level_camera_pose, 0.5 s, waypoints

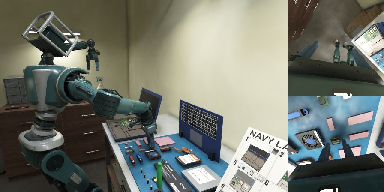R 37 448 843, 17 98 6, -35 0 94, 38. L -434 84 1447, 0 100 0, 78 0 -63, 110. Base. Camera 490, 0 21 98, 100 1 0
R509612461517598506465500594038 L391521612500600500578500437110 B500500500

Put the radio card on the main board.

R509615461517598505465501594038
